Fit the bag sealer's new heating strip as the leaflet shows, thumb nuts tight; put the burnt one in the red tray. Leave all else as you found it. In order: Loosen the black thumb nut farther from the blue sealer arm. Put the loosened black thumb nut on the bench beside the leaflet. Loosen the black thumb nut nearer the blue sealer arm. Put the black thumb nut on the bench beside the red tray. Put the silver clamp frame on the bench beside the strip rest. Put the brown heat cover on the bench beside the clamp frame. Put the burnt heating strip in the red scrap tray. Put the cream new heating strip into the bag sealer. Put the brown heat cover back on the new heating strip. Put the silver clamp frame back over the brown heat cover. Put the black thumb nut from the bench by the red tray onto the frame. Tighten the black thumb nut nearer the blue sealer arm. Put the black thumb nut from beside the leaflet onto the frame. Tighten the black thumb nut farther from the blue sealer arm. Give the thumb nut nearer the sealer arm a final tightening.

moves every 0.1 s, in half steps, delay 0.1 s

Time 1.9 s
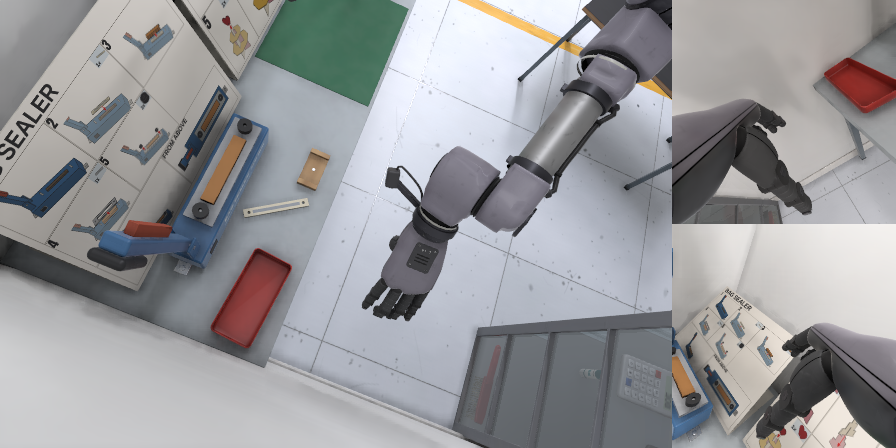C571 R493627379468591476407464488096t515488623i526605624m505606625r484606622l460602603e566581467 L552669280500600500534500594096t515512623i526395624m505394625r484394622l460398603e616578348

B506482560
B506481565
B505483560
B504486548
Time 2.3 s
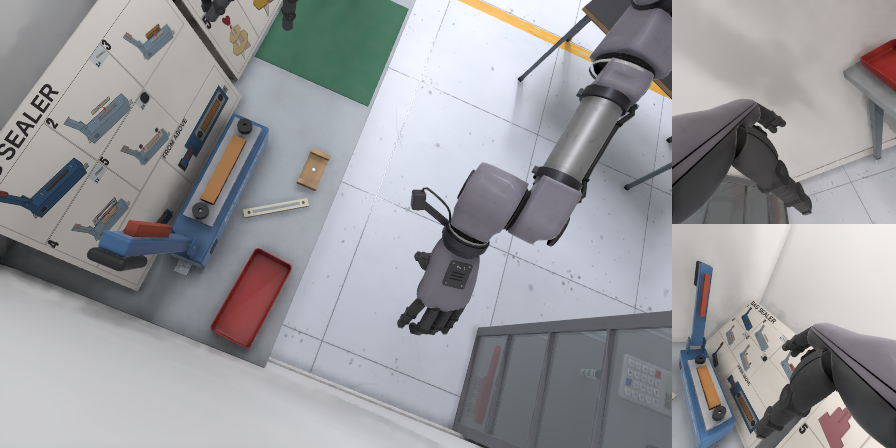C571 R493627364471591472410464476096t515488623i526605624m505606625r484606622l460602603e551581460 L564669274500600500521500598096t515512623i526395624m505394625r484394622l460398603e619578350

B503491529
hold
hold
hold
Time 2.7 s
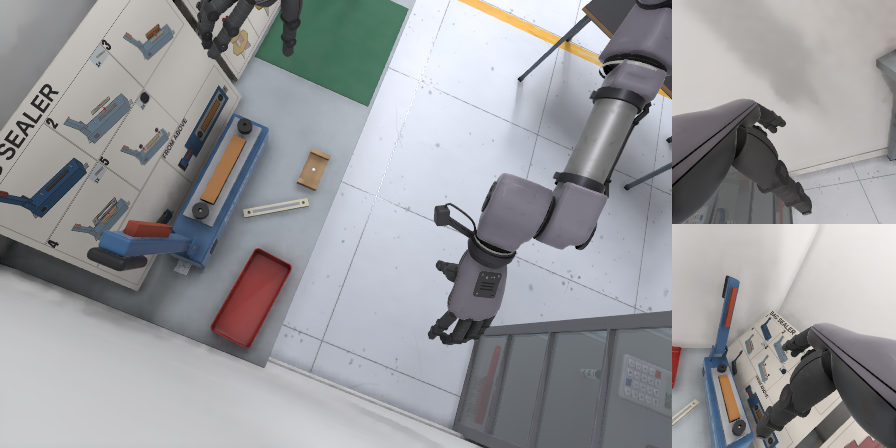C571 R494627351475591468414464465096t515488623i526605624m505606625r484606622l460602603e542581454 L575669270500600500510500600096t515512623i526395624m505394625r484394622l460398603e620578352

hold
hold
R500502500 L500502500
R500512500e500512500 L500512500e500512500
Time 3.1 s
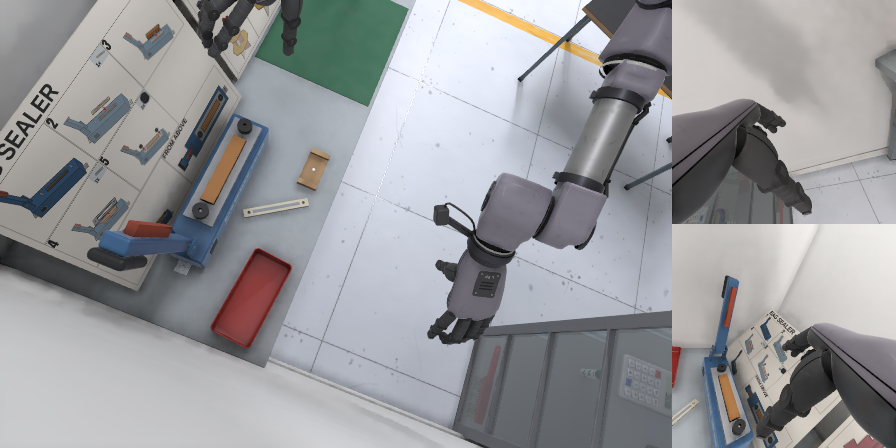C571 R494627351475591468413464465096t515488623i526605624m505606625r484606622l460602603e542581455 L575669270500600500510500600096t515512623i526395624m505394625r484394622l460398603e620578352

R500528500e500528500 L500528500e500530500
R500544500e500542500 L502544501e500540496
R500554500e498544499 L500554500e500530482
R500552500e498544499 L499552497e500530479
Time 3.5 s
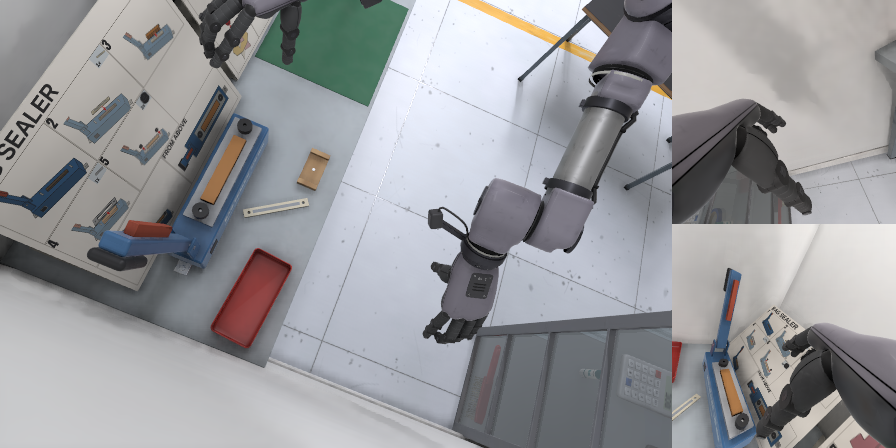C571 R494634352475591468413464465096t515488623i526605624m505606625r484606622l460602603e542586455 L575676271500600500510500600096t515512623i526395624m505394625r484394622l460398603e620583351

R500546500e500544500 L499546497e499540493
R500544500e500544500 L502544501e501548503
R500542500e500544500 L501544503e501546503
R500542500e500542500 L500542500e500542500
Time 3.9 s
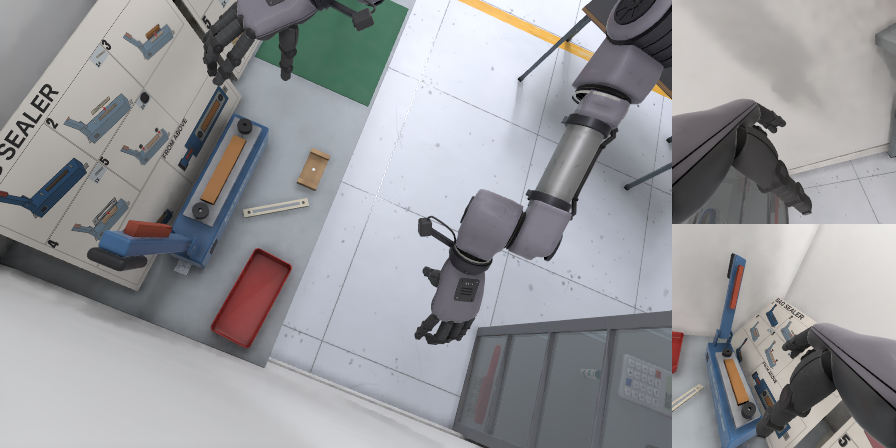C571 R494644351475591468413464465096t515488623i526605624m505606625r484606622l460602603e542595454 L575686270500600500510500600096t515512623i526395624m505394625r484394622l460398603e620590349

R500542500e500544500 L498542499e499544502
R500536500e502544501 L500536500e500554513
R500522500e504534502 L499524502e499550522
hold
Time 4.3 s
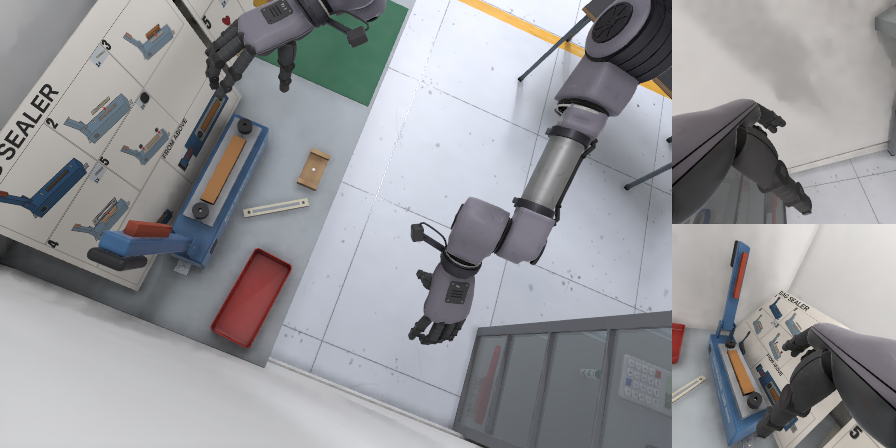C571 R494652351475591468413464465096t515488623i526605624m505606625r484606622l460602603e542604454 L575694270500600500510500600096t515512623i526395624m505394625r484394622l460398603e620600350

hold
hold
R500502500 L501500498
hold
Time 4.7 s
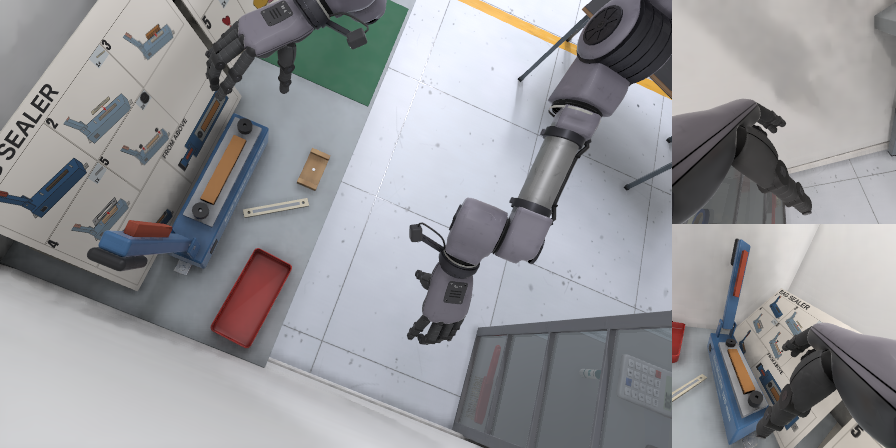C571 R494652351475591468413464465096t515488623i526605624m505606625r484606622l460602603e542606455 L575694270500600500510500600096t515512623i526395624m505394625r484394622l460398603e620603352

hold
Rr501494501l500499500
Rr503467498l504482506
Rr505439474l510452499
Rr504445453l512439474
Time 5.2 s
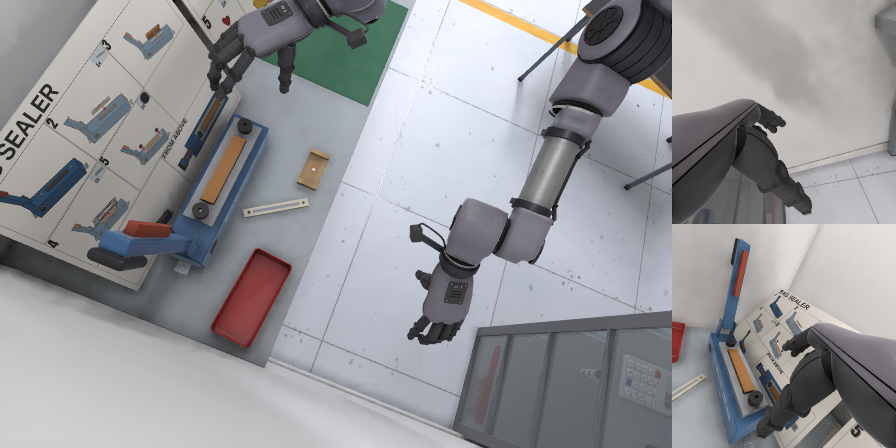C571 R494652351475591468413464465096t515488623i526605624m505606625r486585622l463591607e542606455 L575694270500600500510500600096t515512623i526395624m505394625r484394622l460398603e620603352

Rr502469450l508457454
Rr500493469l503483459
Rr500499488l500499479
Rr500500496l500500493
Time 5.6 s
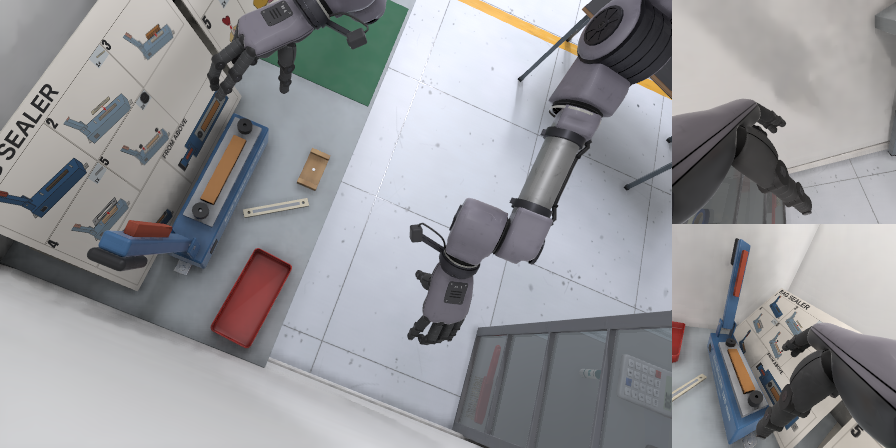C571 R494652351475591468413464465096t515488623i526605624m505606625r489540569l473537564e542606455 L575694270500600500510500600096t515512623i526395624m505394625r484394622l460398603e620603352

R499500497504494500500t500503501i500497501m500497500r500500498
R496498491512484499500t500506501i499494501m500493500
R489502483522470498500t500509501i499491501m500490500
R483512477530454495500t500510501i499490500m500489500
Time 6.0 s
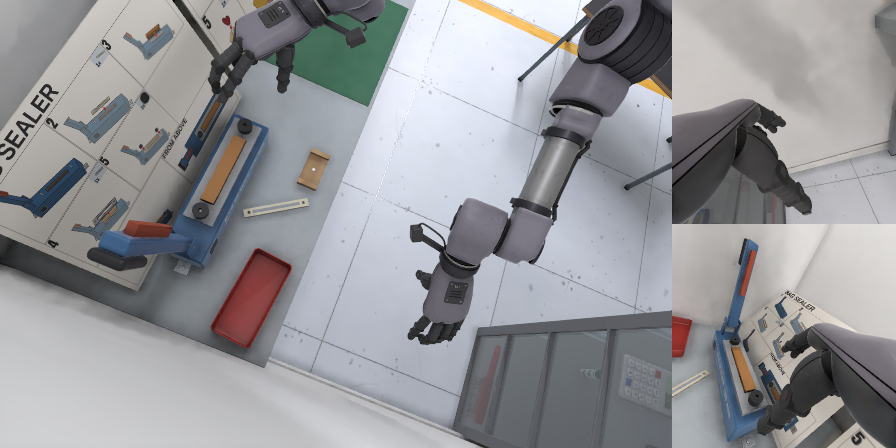C571 R493652350477593471416467457094t515492624i525600626m505602625r489540566l473537560e541606455 L575694270500600500510500600096t515512623i526395624m505394625r484394622l460398603e620603352

R482524474535444494500t500511500i499490500m500489500
R485534478534440491500t500511500i499490500m500489500
R490542481531440489500t500511500i499490500m500489500
R491552486527442487500t500510500i499490500m500489500
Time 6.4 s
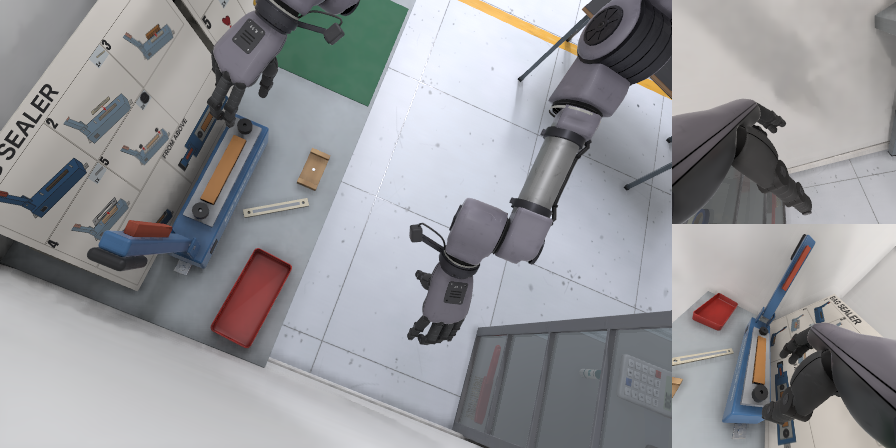C571 R491657347489598486435482426071t515504625i524589626m505589625r489540566l473537560e523606452 L575694270500600500510500600096t515512623i526395624m505394625r484394622l460398603e620603352

R495554493523454487500t500509500i500495500m500495500
R497548496514472491500t500503500i500496500m500495500
R501534498t500503500i500497500
R502518501501498498500t500504500
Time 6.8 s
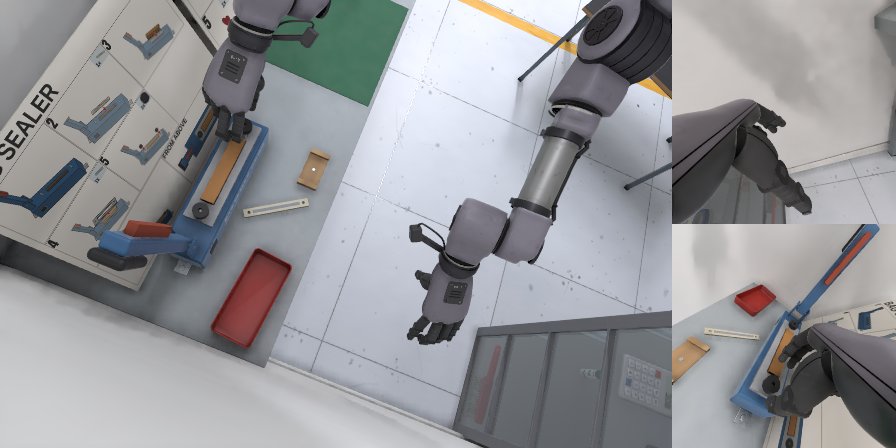C571 R490668345499600500463499407051t515514625i523580626m505579625r489540566l473537560e508604448 L575694270500600500510500600096t515512623i526395624m505394625r484394622l460398603e620603352

Rt501523496i499488498m500489497r500500498l500501498
Rt500501500i500499500m500499500r500499500l500501500
Rr500500501
R500502500t499491501i500503500m500504501r500500501l500500501
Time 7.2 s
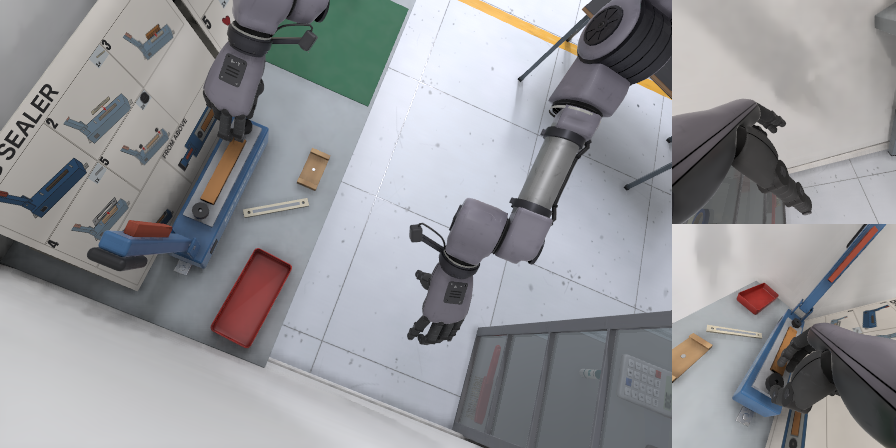C571 R490670345500600500463500407034t516525624i523574625m505573624r489540565l473538559e509605447 L575694270500600500510500600096t515512623i526395624m505394625r484394622l460398603e620603352

R499510502
R501516503i500499500m500499500
R502516501
R502510501
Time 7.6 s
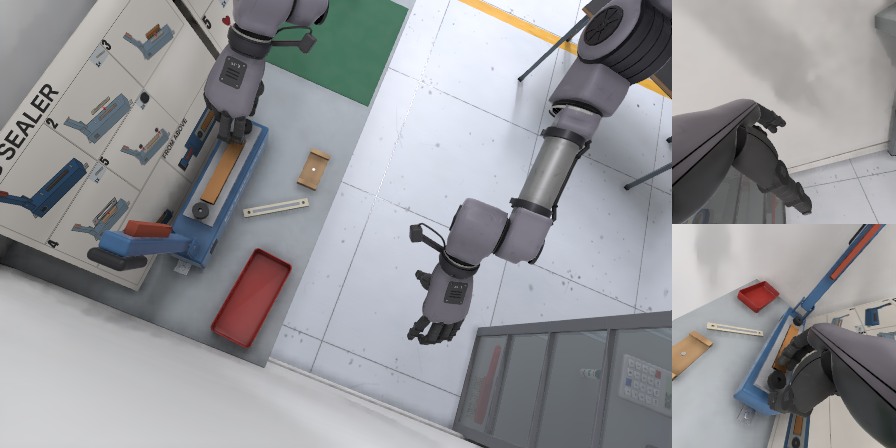C571 R490672346500600500463500407042t515519624i523575625m505576625r489540566l473538559e510605447 L575694270500600500510500600096t515512623i526395624m505394625r484394622l460398603e620603352

R500506500
hold
hold
R501502503503498499500t500501500i500499500m500499500
R503498504t500504500i500496500m500496500
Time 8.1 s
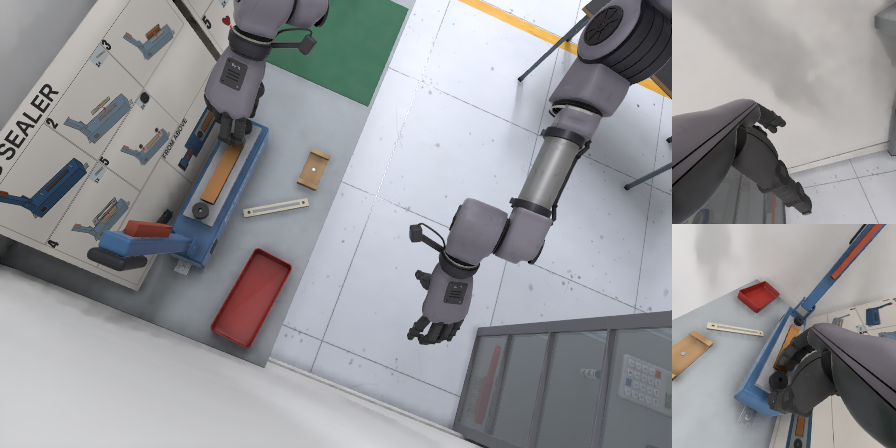C571 R490672345500600499463499407041t515519624i523574625m505575625r489540566l473538559e510606447 L575694270500600500510500600096t515512623i526395624m505394625r484394622l460398603e620603352

hold
Rt500504500i500496500m500496500
Rt500504500i500496500m500496500
Ri500496500m500496500
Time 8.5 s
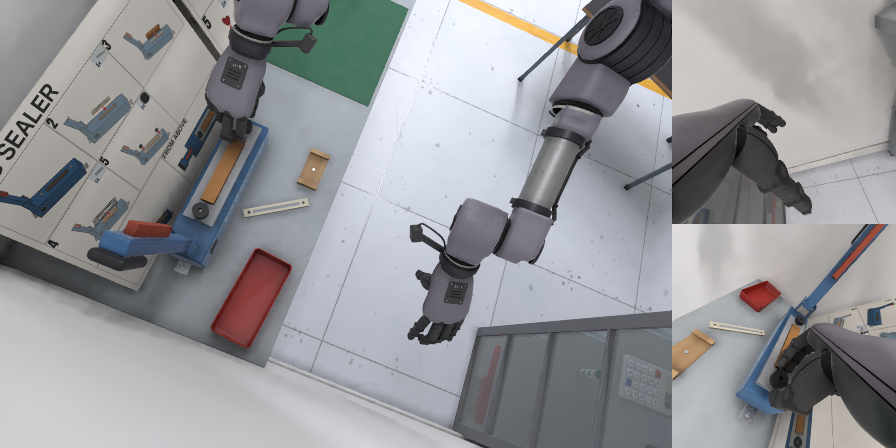C571 R490672346500600500464500407033t515522624i523570625m505571625r489540566l473538559e510605447 L575694270500600500510500600096t515512623i526395624m505394625r484394622l460398603e620603352

Rt500503500i500496500m500496500
R501500498500494500500t500504500i500496500m500496500
R500500500500456500500i500496500m500496500
R500500500500414500500t500504500i500496500m500496500
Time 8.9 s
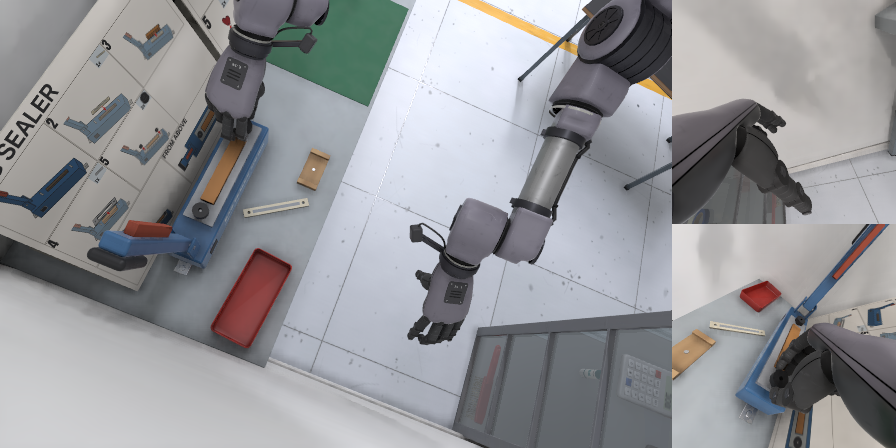C571 R491672346500600500465500406025t515526624i522566625m505566625r489540566l473538559e510605447 L575694270500600500510500600096t515512623i526395624m505394625r484394622l460398603e620603352

R495498502500392500500t500499500i500495500m500501500
R497498501500388500500t501508498i500495499m500497499
R501500503501390498500t502525491i499486495m500489495r500500497l500500498
R499500502501392498500t505540481i498479491m500481491
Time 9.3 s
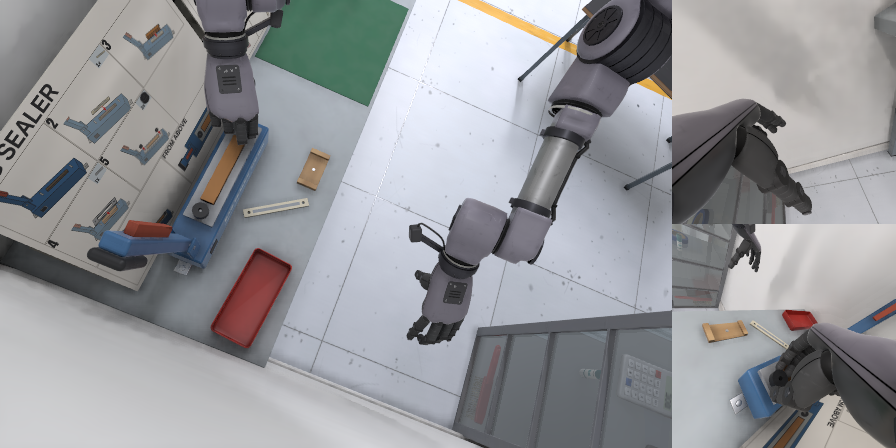C571 R490672346499600500530500405022t515527624i522564626m505564625r489540566l473538559e488595444 L575694270500600500510500600096t515512623i526395624m505394625r484394622l460398603e620603352

R498496499499426497500t504542478i498477490m500480490r500500497l500500497
R503496499499464497500t503541479i498474489m500480490r500500497
R505496503501490498500m500482491r500500497l500500498
Ri498473488r500500497l500500498
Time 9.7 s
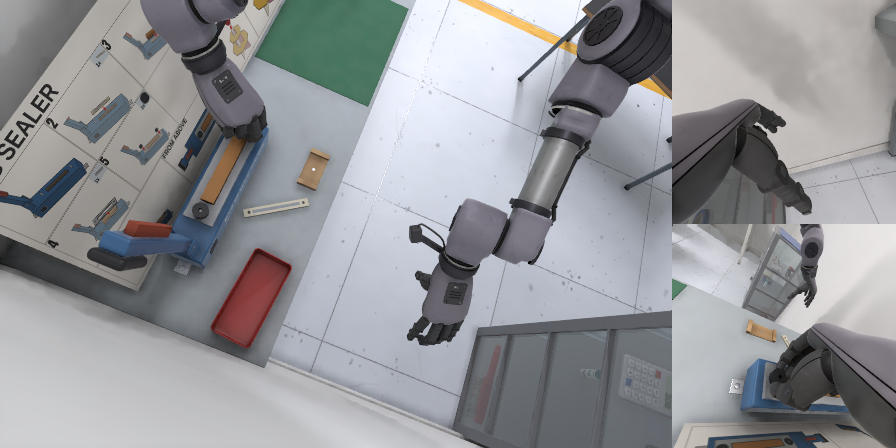C571 R490672345499600499574500432016t517531623i522564626m505560624r489540563l473538557e478591434 L575694270500600500510500600096t515512623i526395624m505394625r484394622l460398603e620603352

R505498503501496498500t502540480i498474489m500483491r500500497l500500498
R504498505501464498500t501536483i498477490m500486492l500500498
R504498505503424499500t500533485i498479491m500488493r500501497l500501498
R504498505503396499500t499530487i498479492m500488494l500501498
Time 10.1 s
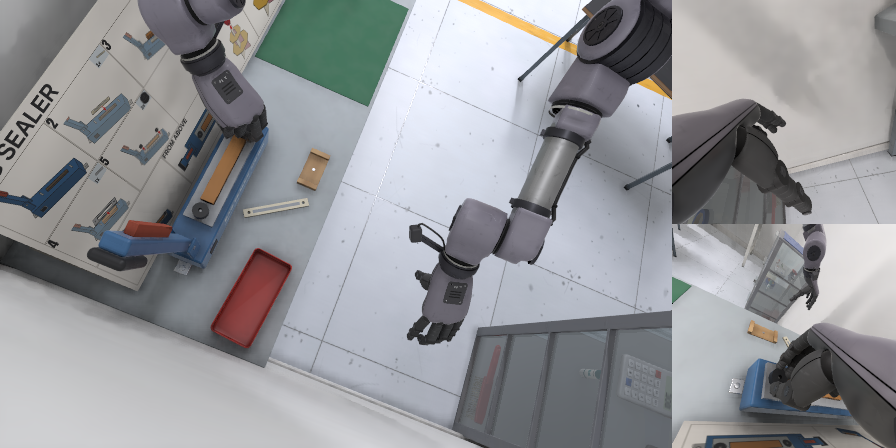C571 R490672345499600499579500439016t517531624i522564626m505560625r489540559l473538554e477591432 L575694270500600500510500600096t515512623i526395624m505394625r484394622l460398603e620603352

R504498505503392499500t499529488i498480493m500489495l500501498
R502498505503390499500t500528489i499481493r500501499
R501498503502394501500t501524491i499485494m500490495l500501499
R501498503502422501500t502510497i500494498m500496498
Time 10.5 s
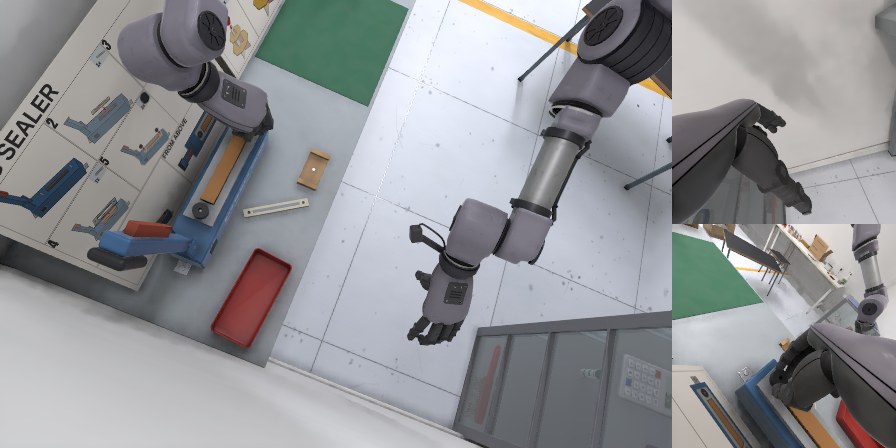C571 R490672346500600499600500508017t513530624i522563625m505561625r488541556l472539552e484602416 L575694270500600500510500600096t515512623i526395624m505394625r484394622l460398603e620603352

R501498503502464501500t502500500i500501500m500500499r500499501l500500501
Ri500502500m500501500l500499501
R499498502502502501500t500501500m500501500
R499500502502536501500t500501499i500501500m500501500
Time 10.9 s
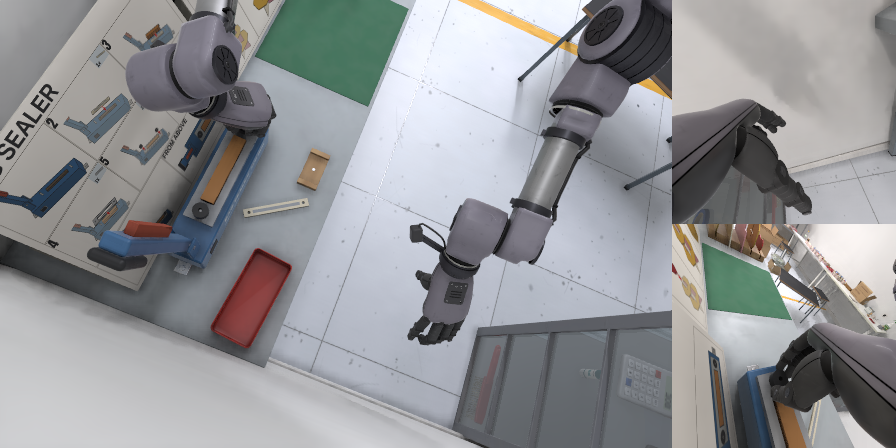C571 R490672346500600499591500541021t514528624i522565625m505562625r488541557l472539552e491607408 L575694270500600500510500600096t515512623i526395624m505394625r484394622l460398603e620603352

R499500502502578501500t501500499i500503500m500502500
R498500504500604500500t501496499i501506500m500506500r500500502l500500501
R499500502498610499500t501492500i501508500m500510500r500499505l500499504
R500498500498580499500m500510500r500499506l500499505
